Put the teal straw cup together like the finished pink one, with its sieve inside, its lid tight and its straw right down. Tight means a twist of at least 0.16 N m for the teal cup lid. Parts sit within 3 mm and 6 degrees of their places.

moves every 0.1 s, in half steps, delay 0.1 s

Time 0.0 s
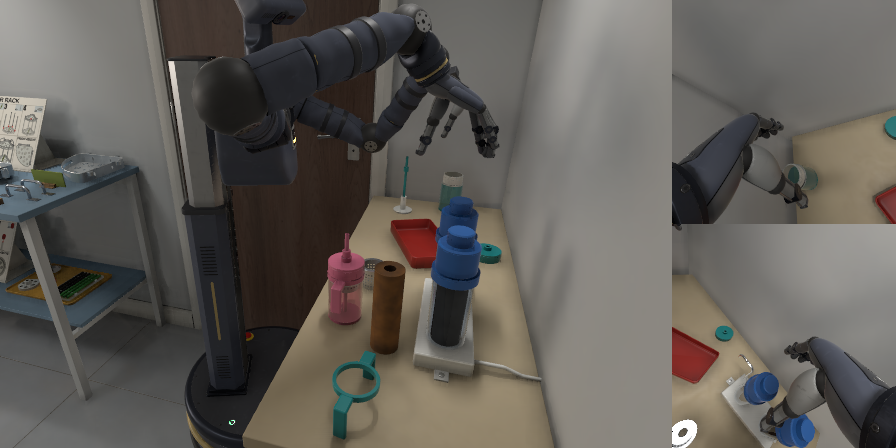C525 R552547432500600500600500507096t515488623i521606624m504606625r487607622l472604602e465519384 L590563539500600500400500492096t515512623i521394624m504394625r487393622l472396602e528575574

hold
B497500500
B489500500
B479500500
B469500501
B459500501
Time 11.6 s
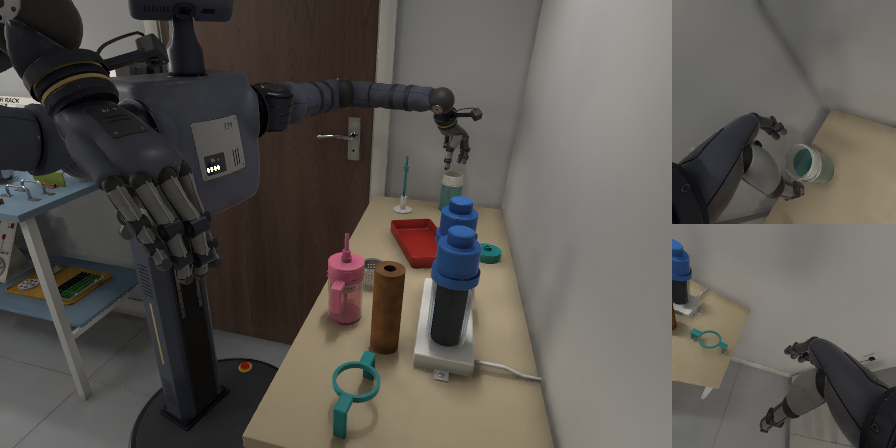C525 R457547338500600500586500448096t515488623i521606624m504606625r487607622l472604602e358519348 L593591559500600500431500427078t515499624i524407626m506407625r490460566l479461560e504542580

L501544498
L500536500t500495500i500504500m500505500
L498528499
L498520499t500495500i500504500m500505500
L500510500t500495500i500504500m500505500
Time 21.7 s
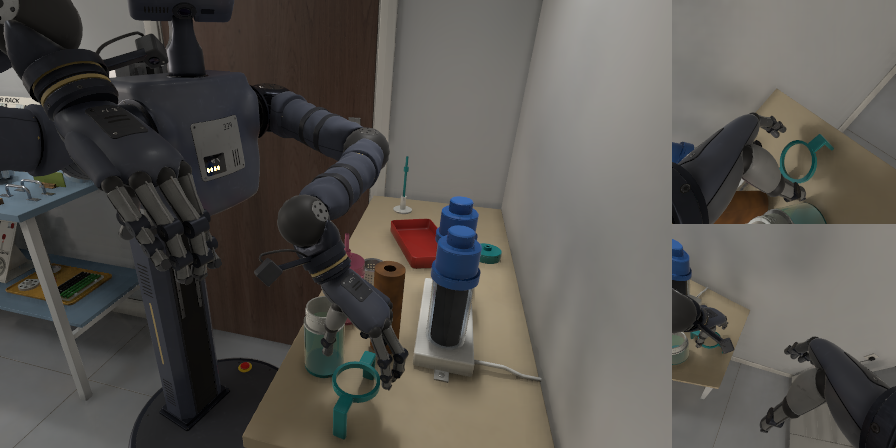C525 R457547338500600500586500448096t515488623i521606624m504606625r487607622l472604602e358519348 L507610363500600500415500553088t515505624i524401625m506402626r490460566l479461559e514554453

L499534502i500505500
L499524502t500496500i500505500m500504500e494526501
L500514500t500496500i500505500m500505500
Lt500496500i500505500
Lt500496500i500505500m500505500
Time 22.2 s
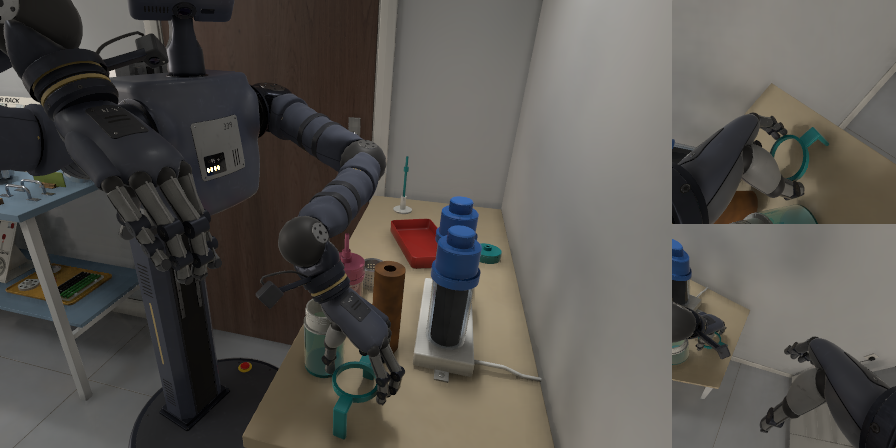C525 R457547338500600500586500448096t515488623i521606624m504606625r487607622l472604602e358519348 L507617363500600500415500553074t515498625i524410625m506409626r490460566l479461559e513561453

L499498502501500498500t500496500i500505500m500505500
Lt500496500i500505500m500505500
Lt500499500i499500500m500505500
Li500501500m500501500
Lt500492500i500503500m500503499r500500499l500500499
L500496500t501484500i500507500m500505499r500500497l501500497
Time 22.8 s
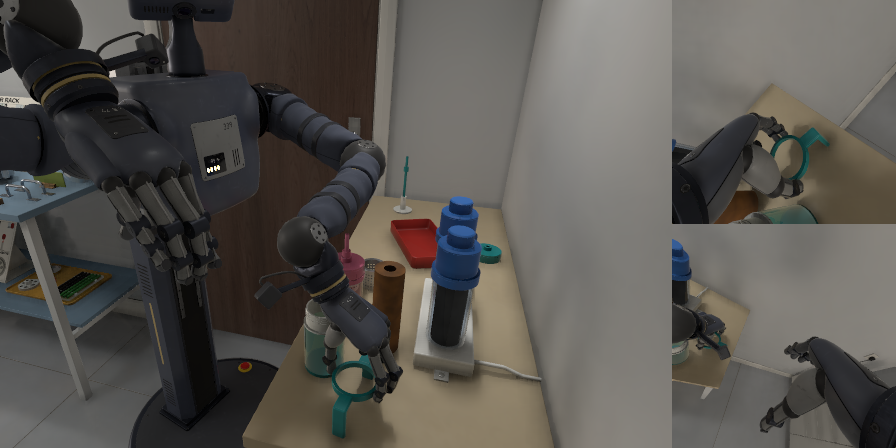C525 R457547338500600500586500448096t515488623i521606624m504606625r487607622l472604602e358519348 L507616363500600500415500553068t515497624i524413625m506414626r490460566l479461559e513560453

L499474502t501481500i499509500m500508499
L497450505r500500497l501499497
L494426513t501482499i499511500m500510499r500500497l501499497
L490408520r500500497e520452510
L487402525r500500497l500500498e520440510
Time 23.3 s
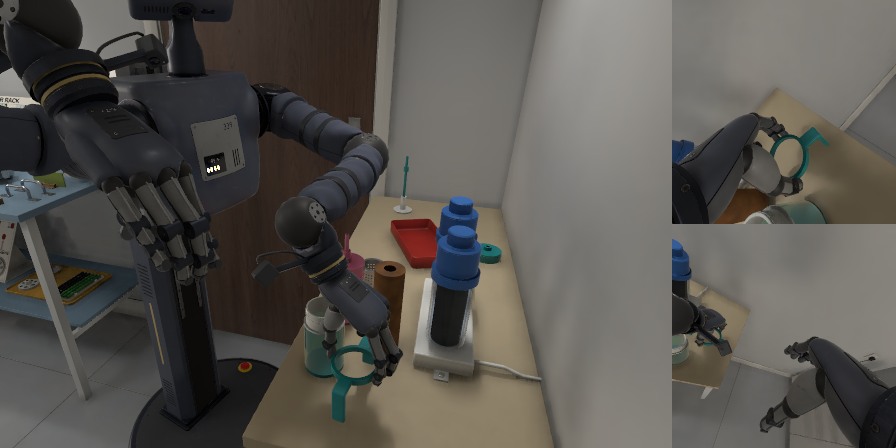C525 R457547338500600500586500448096t515488623i521606624m504606625r487607622l472604602e358519348 L507606364500600500415500553065t515494625i524414625m506414625r490460562l479460555e515556453

L485404528m500509499r500500497l500500498e519426512
L481418535e517430515
L475436543i499509500r500499497l500499498e516436519
L470464556e521456527
L467488564e521480527
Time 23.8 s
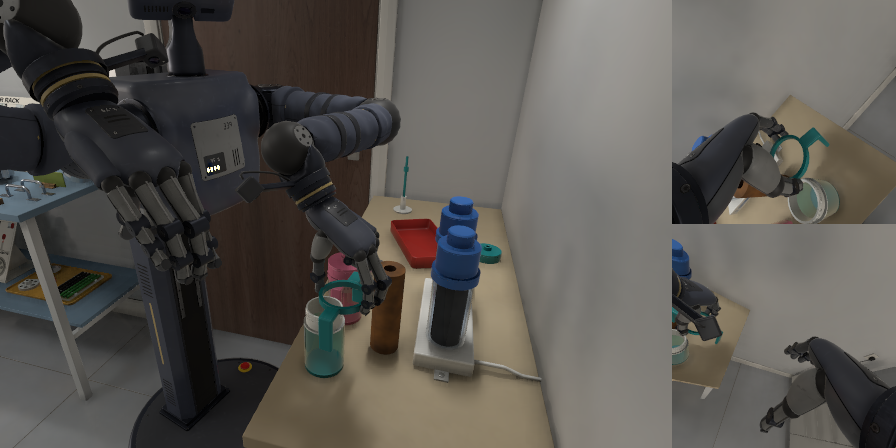C525 R457547338500600500586500448096t515488623i521606624m504606625r487607622l472604602e358519348 L502583373501600500415501553065t515494625i524414626m506414625r490460558l479460552e520538457

L473502551r499499499l500499499e514496518
L482506533e509490512
L489506517e505488508
L497502505r500498499e502494504
Le500500500
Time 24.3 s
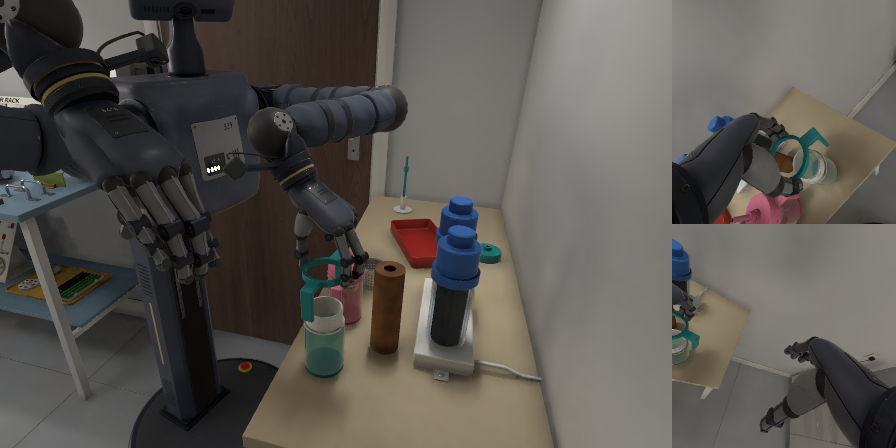C525 R457547338500600500586500448096t515488623i521606624m504606625r487607622l472604602e358519348 L495582384501600500415501553065t515494625i524414626m506414625r490458556l478458551e523534462

hold
L500502500
L500520500
L500538500
L500546500
L502548501499500502500
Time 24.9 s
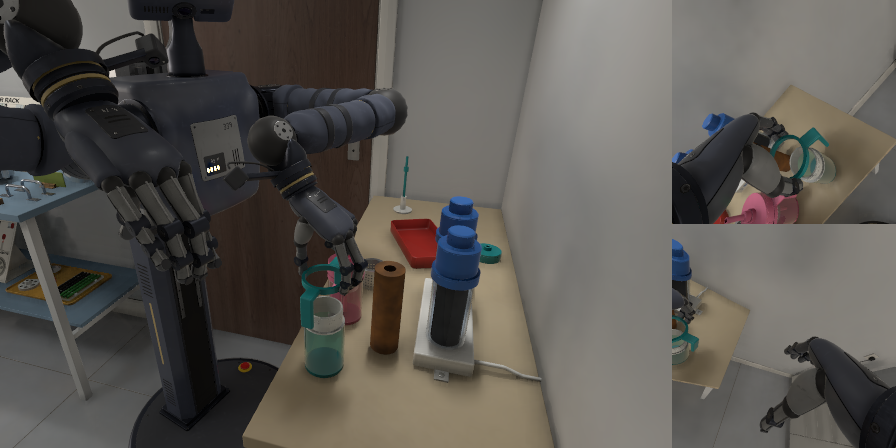C525 R457547338500600500586500448096t515488623i521606624m504606625r487607622l472604602e358519348 L495587384500600500415500553065t515494625i524414626m506414625r490457556l478458551e523536462

L502540501
L500530500
L500514500
L499504502
Le500492500
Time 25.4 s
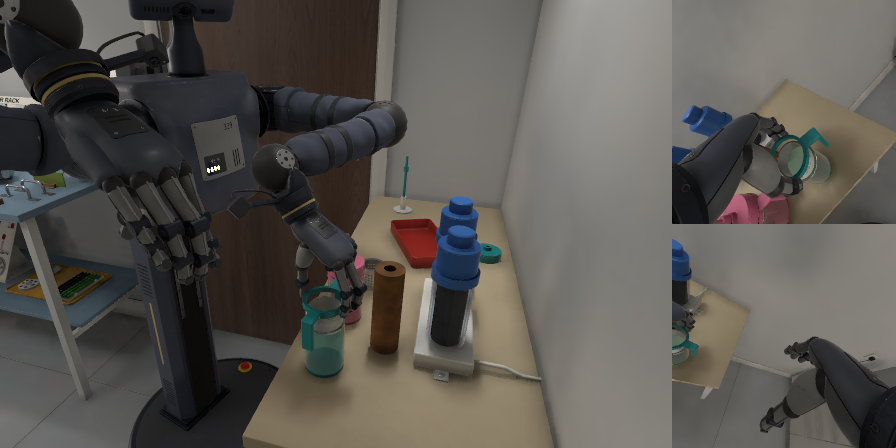C525 R457547338500600500586500448096t515488623i521606624m504606625r487607622l472604602e358519348 L495596384500600500415500553065t515494625i524414626m506414625r490457556l478458551e524542462

hold
hold
L500500500
L500504500
L500508500e500518500
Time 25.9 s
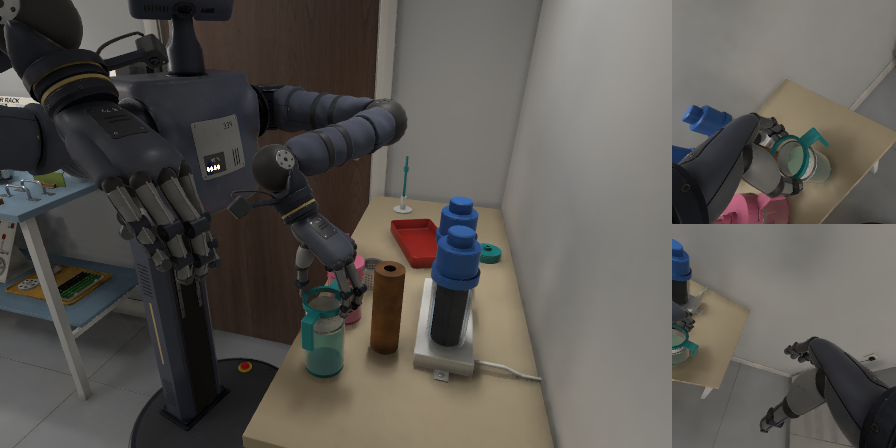C525 R457547338500600500586500448096t515488623i521606624m504606625r487607622l472604602e358519348 L495596384500600500415500553065t515494625i524414626m506414625r490457556l478458551e524541462

L500510500e498532499
L502510501e498528499
L502510501
L500512500
L500510500
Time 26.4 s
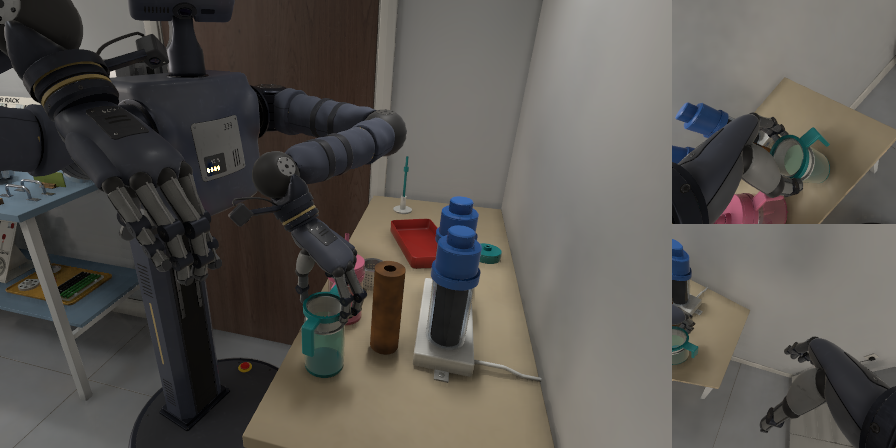C525 R457547338500600500586500448096t515488623i521606624m504606625r487607622l472604602e358519348 L495599384500600500415500553065t515494625i524414626m506414625r490457556l478458551e524547462

L500510500
L500510500
L499512502
L499512502
L500510500
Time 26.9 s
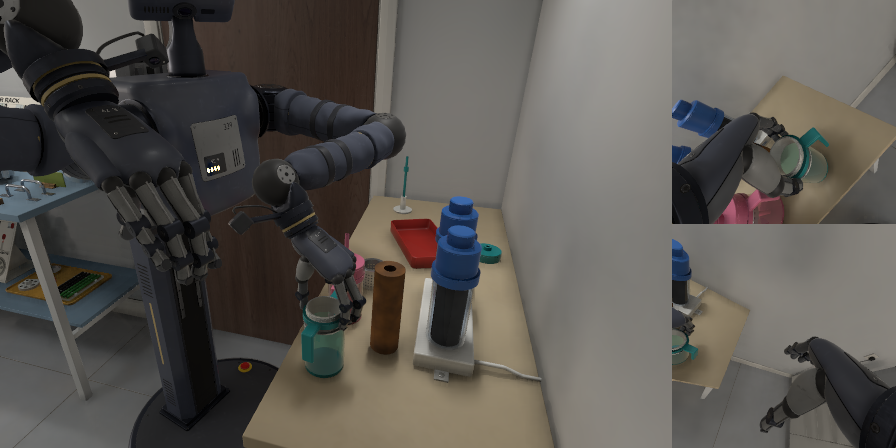C525 R457547338500600500586500448096t515488623i521606624m504606625r487607622l472604602e358519348 L495603384500600500415500553065t515494625i524414626m506414625r490457556l478458551e524549462

L500510500
L500510500e499518502
Le499518502
hold
hold
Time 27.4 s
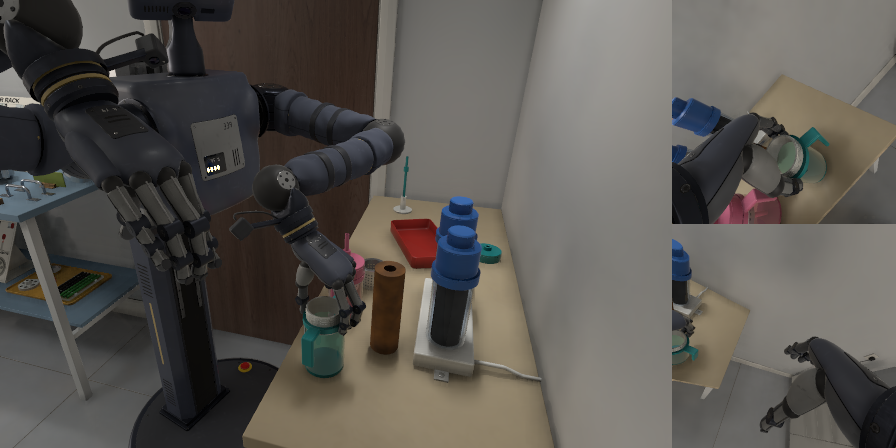C525 R457547338500600500586500448096t515488623i521606624m504606625r487607622l472604602e358519348 L495604384500600500415500553065t515494625i524414626m506414625r490457556l478458551e523551462

L502500501t500491500i499505500m500504500
Lt500501500i500501500m500501500
L500498500t500501500i500498500m500499500
Lt500502500i500497500m500497500
Lt500503500i500496500m500496500
Lt500505500i500494500m500493500r500501502l500501501
Lt500503500r500504504l500502505
R501502503 L501494503t500499500i500499500m500501500r500503510l501502509
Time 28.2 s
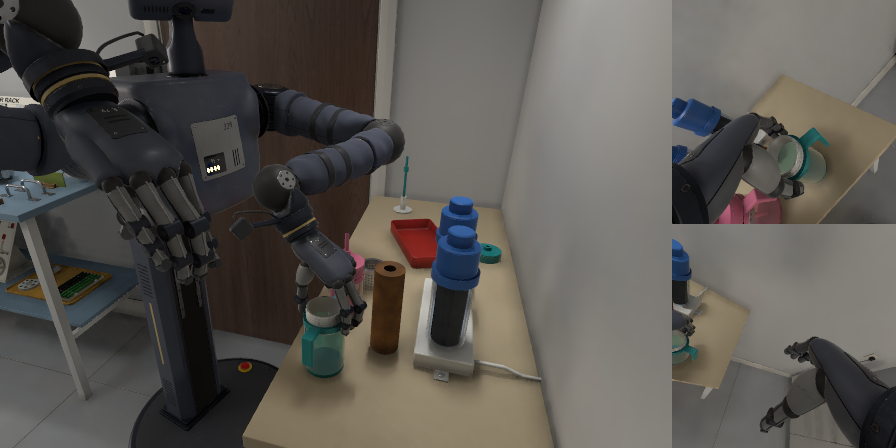C525 R457547338500600500586500448096t515488623i521606624m504606625r487607622l472604602e358519348 L495604384500600500415500553075t515499625i524409626m506409626r490457556l478459551e523551462

R506512506507496497500 L503472507t500493501i500504500m500506500r500501508l501501507
R511522512511492493500 L506446513500504500500t500497500i500502500m500503500
R514530516515488491500 L513430532500514500500t500496500m500501499l500500501
R515532517518488490500 L521426553500522500500t500490500i499504500m500504499r500500498l500500498e539456558
R514524516514492492500 L531432571500526500500t500499500i499500500m500501500r500500501l500501500e548460582
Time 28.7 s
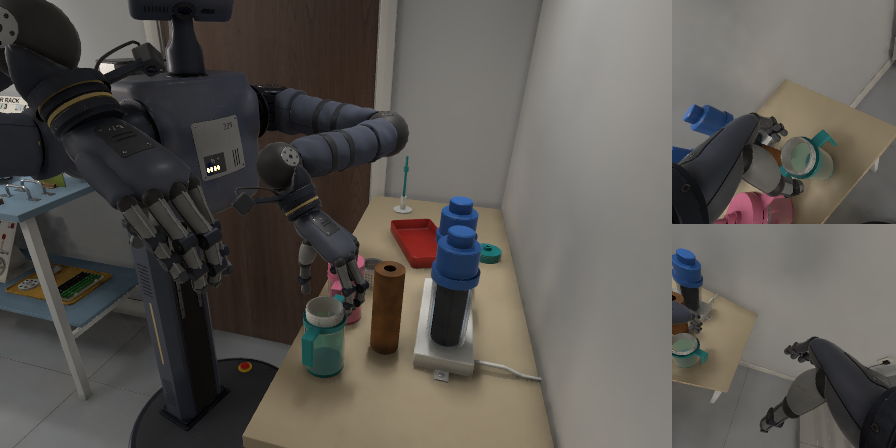C525 R459552341505599510589500454096t515488623i521606624m504606625r487607622l472604602e359530344 L497592390500600500419500559070t515495625i524409626m506411625r490459565l479461559e529544470

R510514511508494495500 L535442583500532500500t500503499i500500499m500498500l500500501e546468600
R505506508 L537452589502536501500t500506499
L537468589502536501500
L536500586502534501500t500501500i500499500
L534530585502534501500
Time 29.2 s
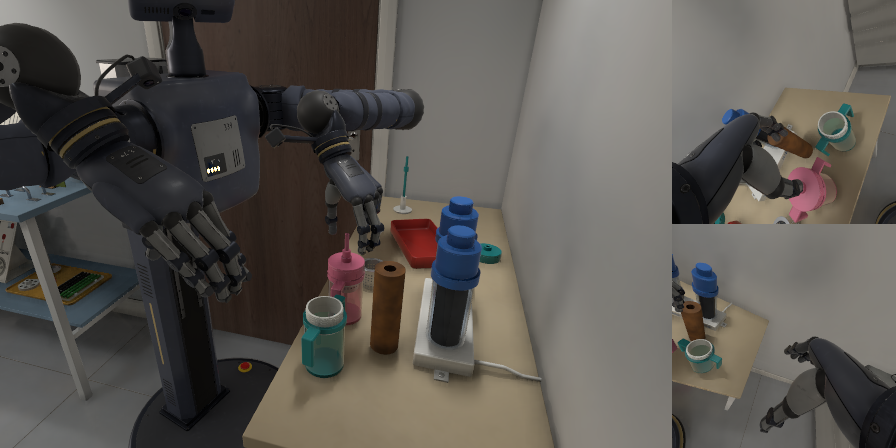C525 R461555343508598516591500458096t515488623i521606624m504606625r487607622l472604602e360535343 L506579410500600500438500579071t515496624i524410625m506410625r490459566l478461560e538540495

L535546583500536500500
L535556583499536502500e488532636
Re500498500 L535562583501536503500
L533564579500534500500
L528562569500530500500
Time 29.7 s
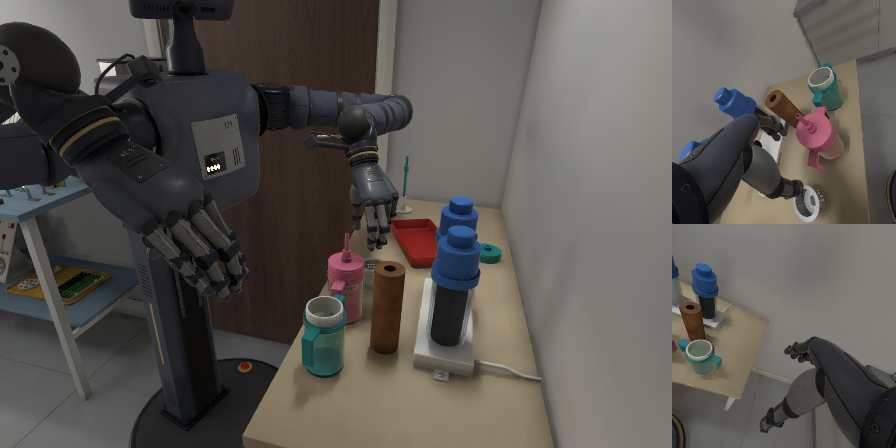C525 R461555343508599515590500457096t515488623i521606624m504606625r487607622l472604602e360535343 L516594436500600500471500596072t515497624i524409625m506410625r490459566l478461560e535550538

L523554557500526500500
L520540540500520500500
L513524525500512500500
L505512510
L501504503
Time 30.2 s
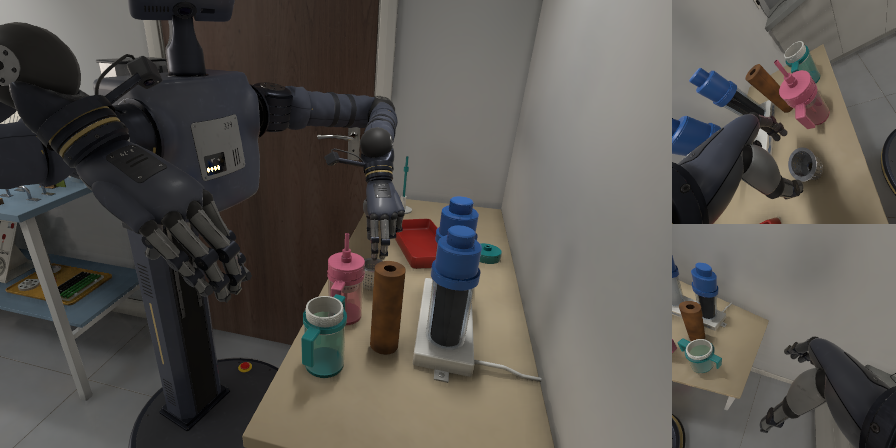C525 R461555343508599515591500457096t515488623i521606624m504606625r487607622l472604602e360535343 L521604447500600500489500599072t515497624i524409625m506410625r490459566l478461560e530552551

hold
hold
L500518500
L499536502
L499544502
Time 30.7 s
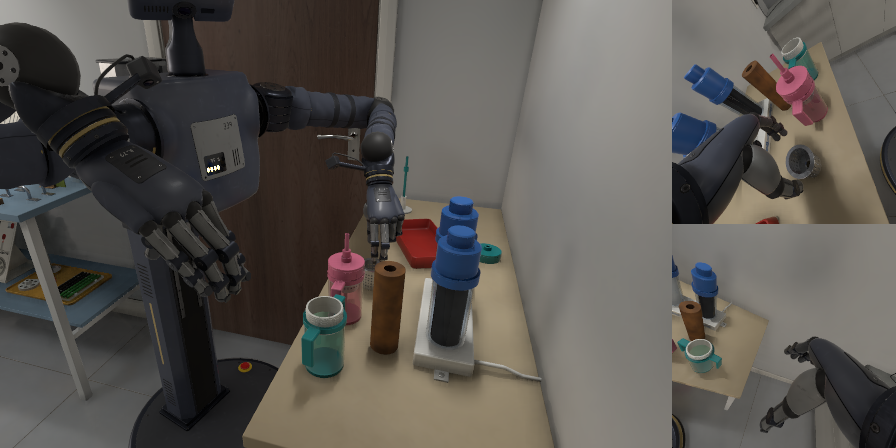C525 R461555343508599515591500457096t515488623i521606624m504606625r487607622l472604602e360535343 L521608448500600500490500599072t515497624i524409625m506410625r490459566l478461560e529553551

R500500500 L500542500
L499536502
L497526501t500495500i500506500m500504500
L500520500t500494500m500505500
L500516500i500506500m500505500
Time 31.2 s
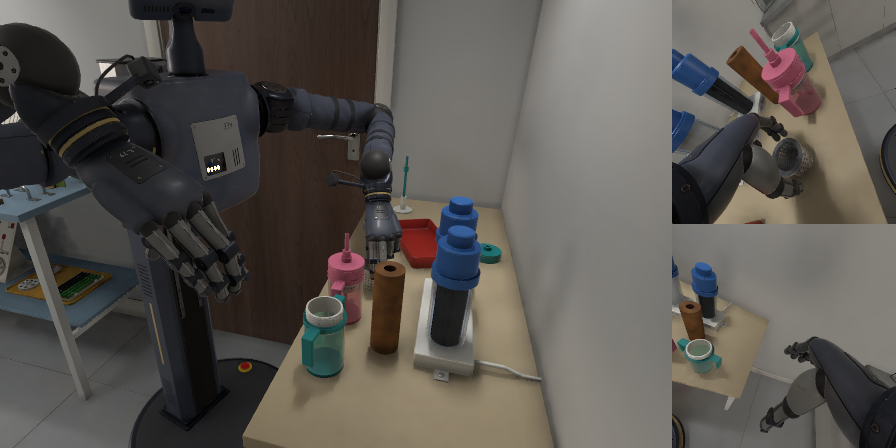C525 R461555343507599515591500457096t515488623i521606624m504606625r487607622l472604602e360535343 L520617448500600500490500599067t515494624i524412625m506412625r490459566l478461560e529557551

L500510500t500495500i500506500m500505500
Lt500495500i500506500m500505500
Lt500495500i500505500m500505500
Lt500496500i500505500m500505500
Lt500496500i500505500m500505500
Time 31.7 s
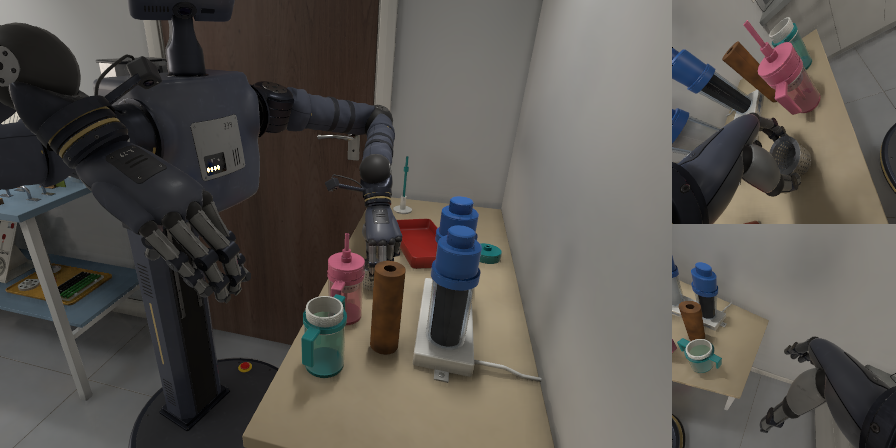C525 R461555343508599515591500457096t515488623i521606624m504606625r487607622l472604602e360535343 L521619448500600500490500599050t515486624i524422625m506420625r490459566l478461560e529558550

Lt500496500i500505500m500505500
Lt500501500i500499500m500505500
Lt500499500i500500501m500500501
L500494500t500494500i500502500m500501500r500500499l500500499
L498474496t501489499i500505499m500503499r500500497l501500497e506482494
L496448491t501488499i499506499m500505498
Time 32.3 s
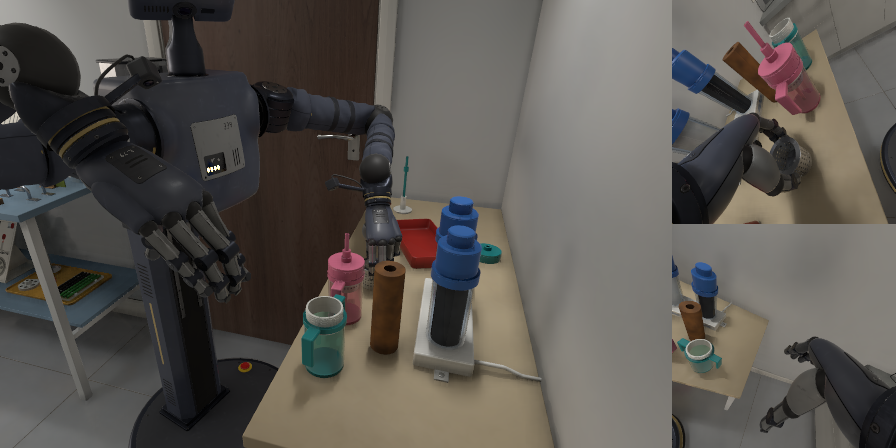C525 R461555343507599515591500457096t515488623i521606624m504606625r487607622l472604602e360535343 L521619448500600500490500599048t515486624i524423626m506423626r490459566l478461560e529558551

L490424478r500500497
L485408467t500488498i499507499m500507498r500500497l501500498
L484402462l500500498
L485404460r500500497l500500498
L483406456m500506499r500500497l500500498
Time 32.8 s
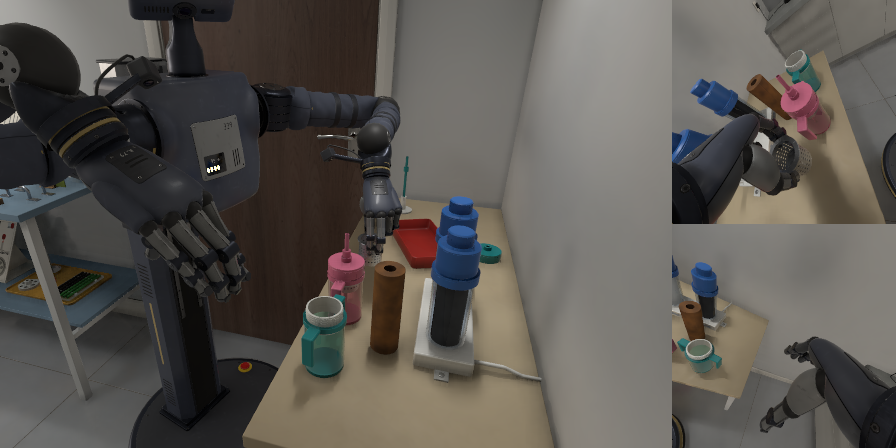C525 R461555343507599515591500457096t515488623i521606624m504606625r487607622l472604602e360535343 L518598441500600500489500599045t515484624i524424625m506424625r490460562l479461556e533550544

L480408452e523454437
L476410447t501489499r500499497l500499498e518450429
L475416442e514448421
L471438430
L467464421r499499499l500499498
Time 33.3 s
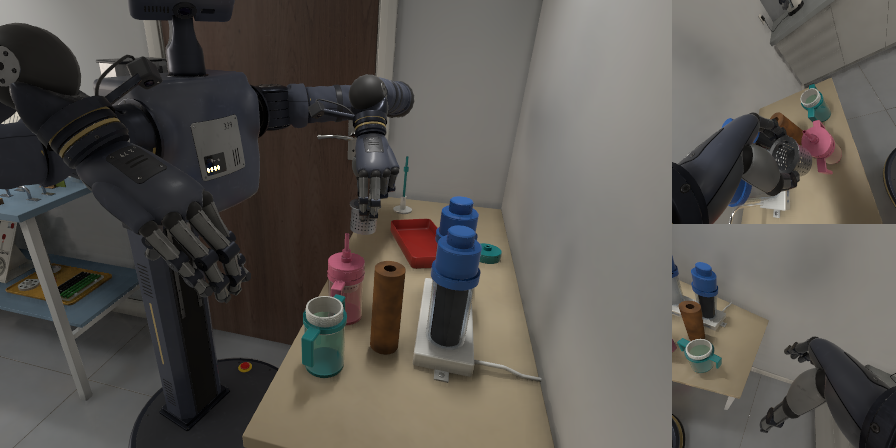C525 R461555343507599515591500457096t515488623i521606624m504606625r487607622l472604602e360535343 L512571425500600500489500599045t515484624i524424625m506424625r490459557l479460553e539536521

L463488411500498500500
L460504405
L459516404500496500500r500499499l500499500
L460520405498494499500e480496400
L462524413498492499500e474496409
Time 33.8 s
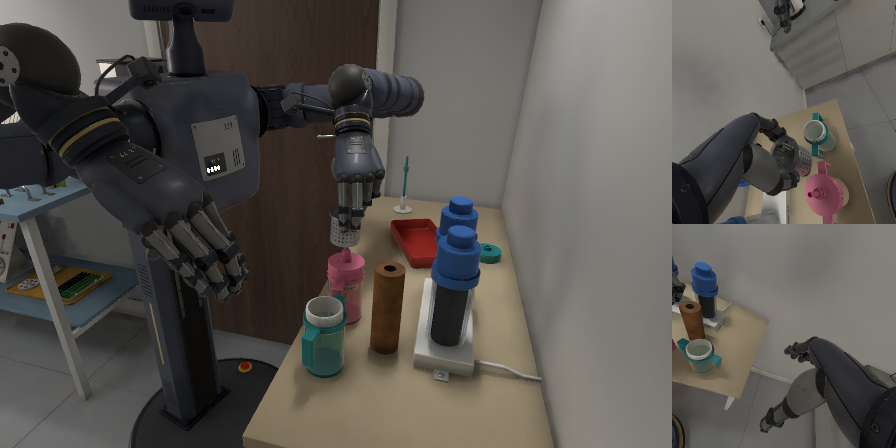C525 R461555343507599515591500457096t515488623i521606624m504606625r487607622l472604602e359535343 L502570403500600501488499599045t515484624i524424625m506424625r490458556l478459551e538534496

L468528426498492499500
L479526447498492499500
L489522469498492499500
L497512489498494499500
L500504500
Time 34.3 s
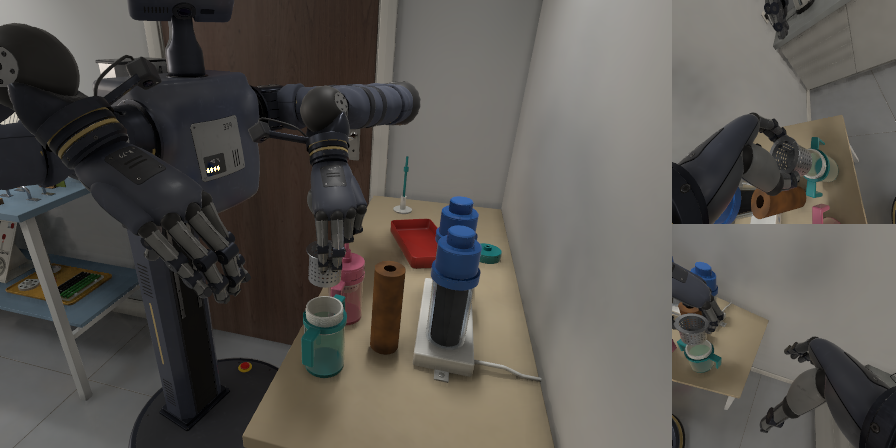C525 R461555342507599515591500457096t515488623i521606624m504606625r487607622l472604602e359534343 L495576385500600501481499598045t515484624i524424625m506424625r490457556l478458551e532534478

hold
hold
L500514500498500499500
L500528500498500496500
L499536502499500494500
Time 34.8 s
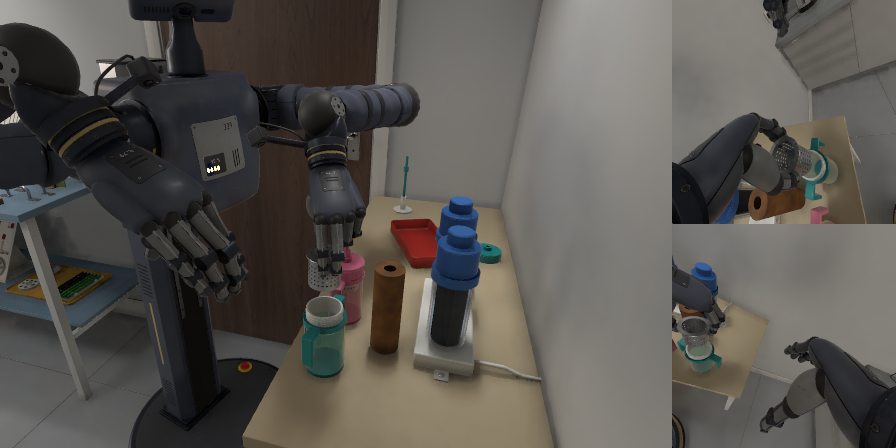C525 R461555343508599515591500457096t515488623i521606624m504606625r487607622l472604602e359534343 L495579384501600500479500598045t515484624i524424625m506424625r490457556l478458551e533536477

L497538501498500496500
L497532501
L500522500
L502512501
hold
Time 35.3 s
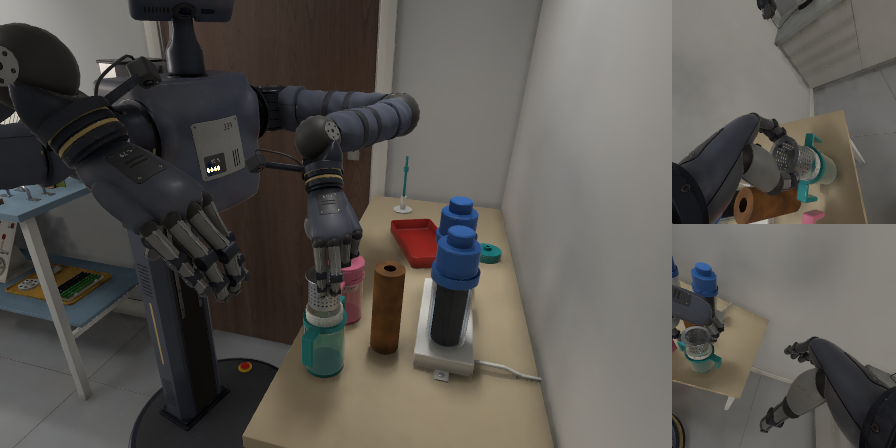C525 R461555343508599515591500457096t515488623i521606624m504606625r487607622l472604602e359534343 L495587384503600498479502598045t515484624i524424625m506424625r490457556l478458551e533540477

hold
hold
L500500500
L500506500
L500510500
L500510500
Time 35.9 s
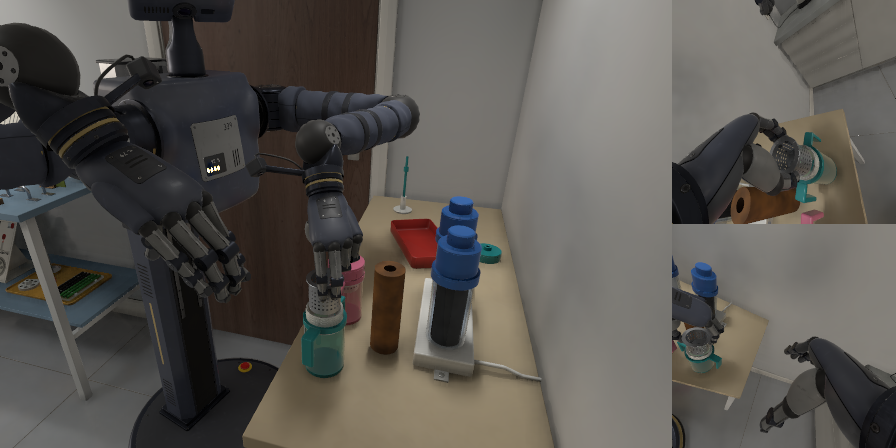C525 R461555343508599515591500457096t515488623i521606624m504606625r487607622l472604602e359534343 L495588384503600499479502598045t515484624i524424625m506424625r490457556l478458551e533541477

L499510502
L499510502
L500510500
L500510500
L500510500
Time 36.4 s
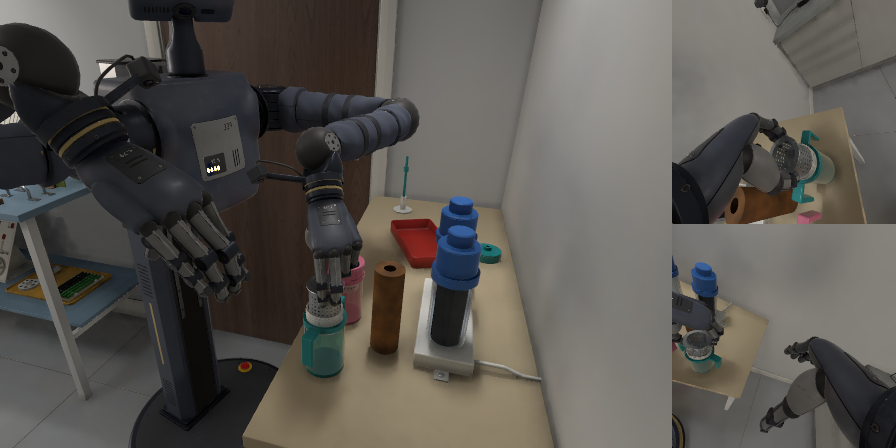C525 R461555343508599515591500457096t515488623i521606624m504606625r487607622l472604602e359534343 L495591384503600499479502598045t515484624i524424625m506424625r490457556l478458551e533543477

L500510500
L500510500e500498500
L499510502
L499510502
L500510500
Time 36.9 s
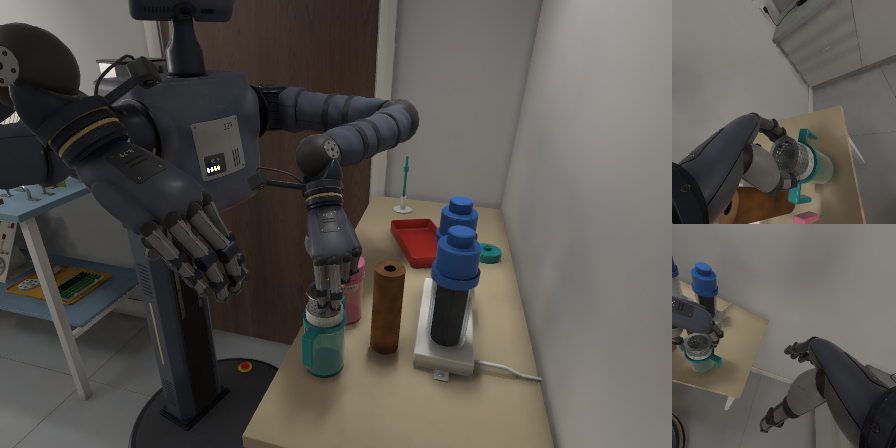C525 R461555343508599515591500457096t515488623i521606624m504606625r487607622l472604602e359535343 L495594384503600498479502598045t515484624i524424625m506424625r490457556l478458551e533543477

L500510500
L500510500
L500508500
hold
hold
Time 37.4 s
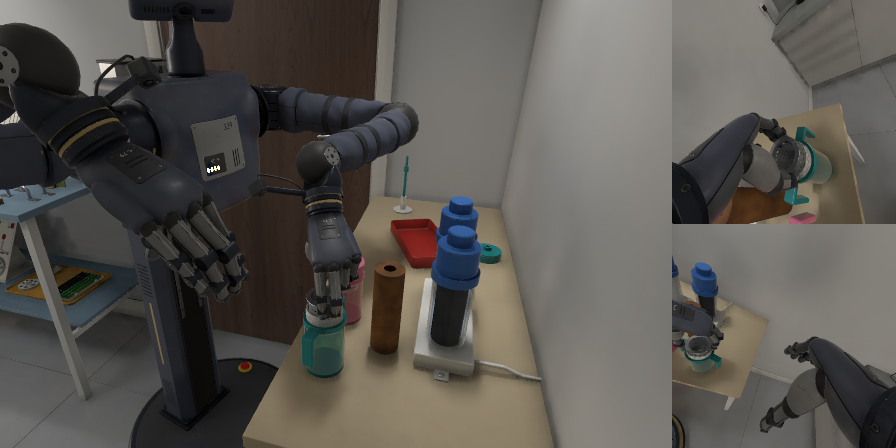C525 R461555343508599515591500457096t515488623i521606624m504606625r487607622l472604602e359535343 L495596384503600498479502598045t515484624i524424625m506424625r490457556l478458551e533545477

Lt501491499i500505500m500505499
Lt500497500i500502500m500502500
Lt500501500i500499500m500499500
L499502502t500502500i500498500m500498500
Lt500502500i500497500m500497500
hold
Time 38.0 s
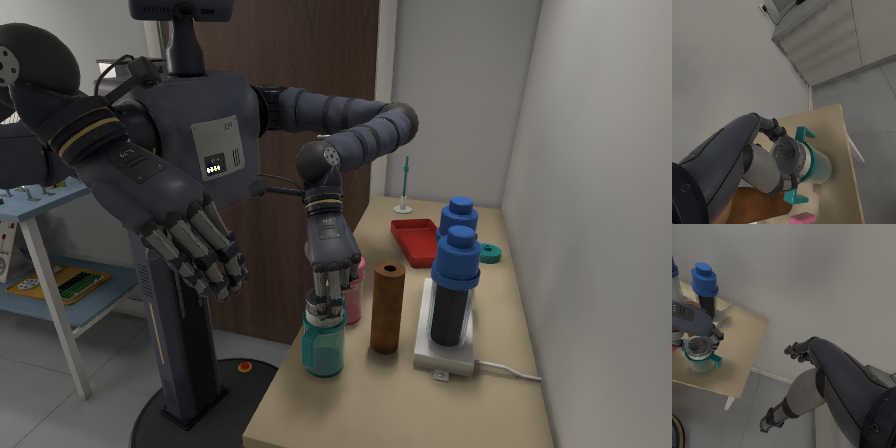C525 R461555343508599515591500457096t515488623i521606624m504606625r487607622l472604602e359535343 L495596384503600498479502598049t515486624i524422625m506423625r490457556l478458551e533545477

Lt500502500i500497500m500496500
L500502500t500502500
L500504500m500496501
Lm500497501
Lt500502500i500498500m500495501r500501501l500501501
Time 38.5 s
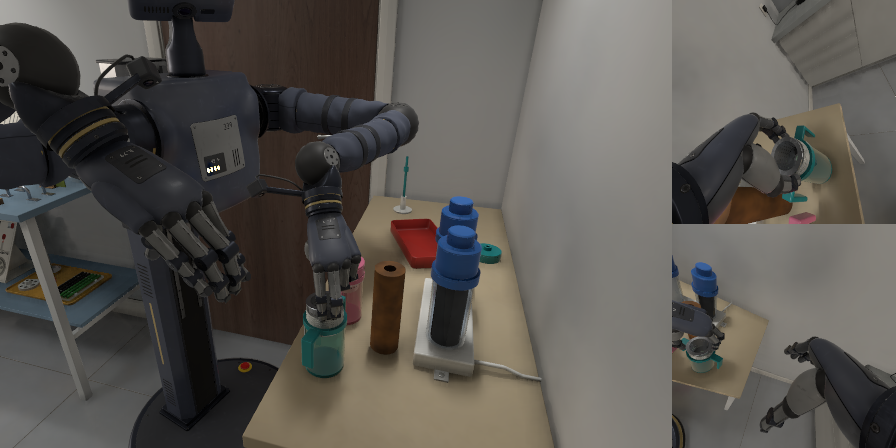C525 R461555343508599515591500457096t515488623i521606624m504606625r487607622l472604602e359535343 L495597384504600498479503598054t515489624i524419625m506420625r490457556l478458551e533545477

Lt500501500m500495501r500501504l500500503
L502506501t500503500i500496500m500492501l501502505
L500508500r500501507l500501503
L500510500t500503500i499496500m501492501l501502504
Lt500504500i499496500m501491501r500501505
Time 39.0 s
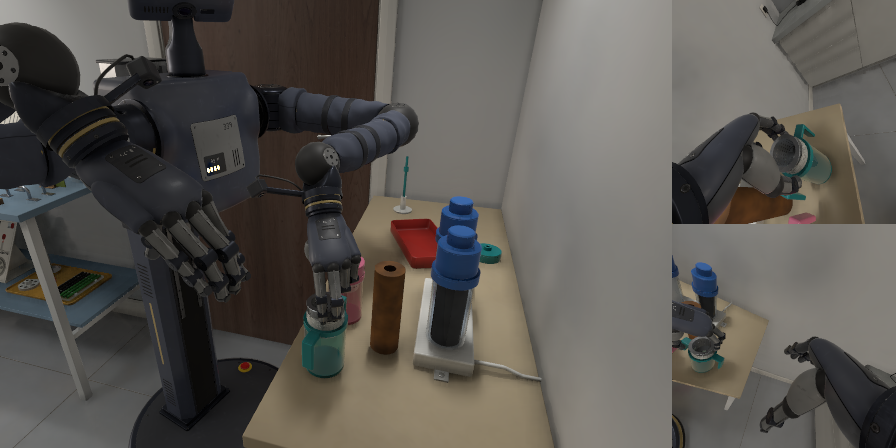C525 R461555343508599515591500457096t515488623i521606624m504606625r487607622l472604602e359535343 L495597384504600498479503598062t515491624i524414625m506415625r490459562l478460555e533545477

L502510501503500499500t500503500r500500502l501501503
Lm500493501r500500501
Li500501500m500502500l500500502
Lm500505500l500500501
hold
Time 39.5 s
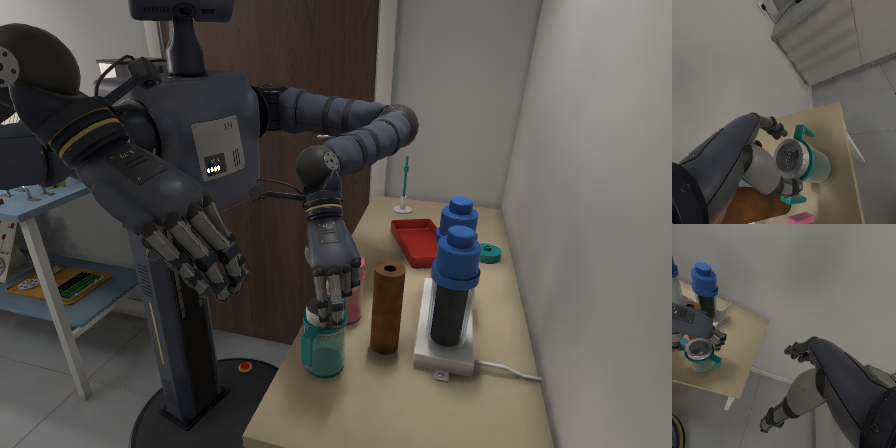C525 R461555343508599515591500457096t515488623i521606624m504606625r487607622l472604602e359535343 L495598384504600499479502598071t515495624i523411625m507407626r490459566l479461559e533546477

hold
hold
R507520507509500496500t500501500i500499500r500495500l500497502 L513482510500492500500t500509500i500492500m500492500
R518542516520498491500t500510503i500495502m500497501 L526460526500482500500
R532568525531498484500t500503501i500498501m500497500r500498500l500498501 L546448540500472500500i500493500
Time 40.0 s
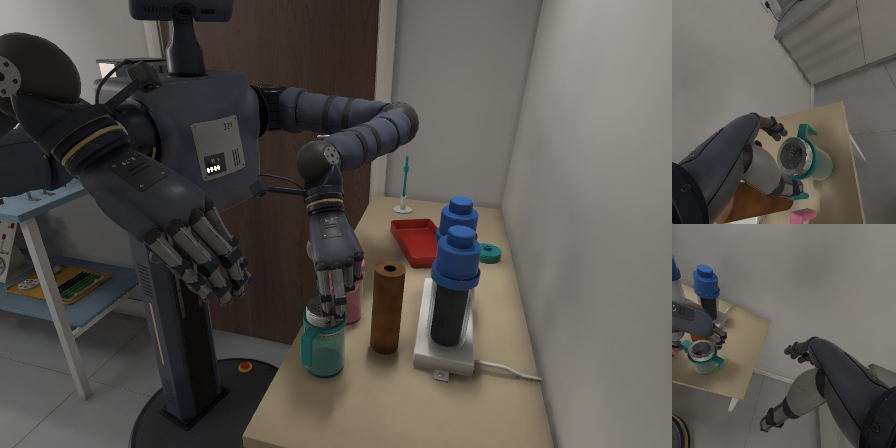C525 R463559345511597523591500458096t515490624i521604625m504606625r488603622l472602604e365550341 L498594387504600499473502596082t515502624i523405626m507405626r490459566l478461559e534544479

R538586530539498482500t500511502i500494502m500498500r500499500l500499501 L559442553502462501500e519458549
R541592537543498480500t500518502i500489502m500496500 L567438563501458503500
R539594539546498479500t500499500i500501500m500500499 L569436564500456500500
R542596538546498479500t500491499i500504499m500498500 L570442565500456500500
R543598536545498481500 L572448566502456501500
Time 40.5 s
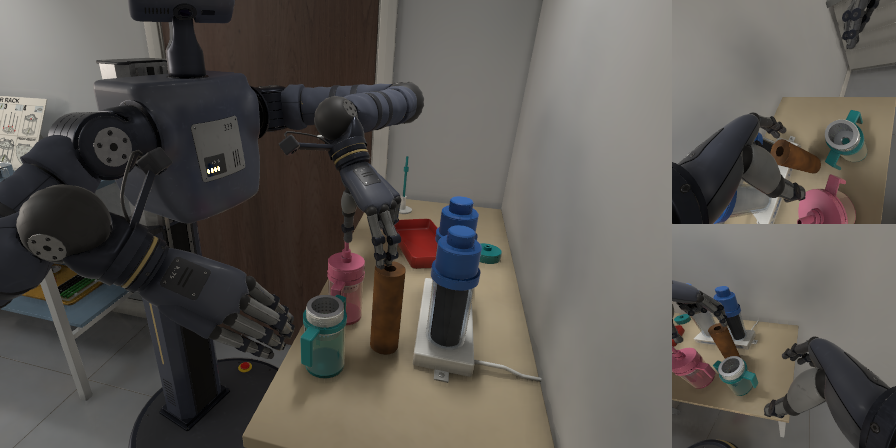C525 R473581354525579556591500460084t515501626i521599626m504602625r488602622l472601604e369579347 L513579402504600499442503581086t515504624i523402626m507403626r490459566l478461559e537536491

R543598536545498481500m500499500 L574450567502456501500e506468555
R542596538543498480500 L575450568502456501500e503464556
R539588536539498482500 L575452568502456501500
R533576530533498485500 L575456568502456501500
R524554522524500489500 L577466569500454500500
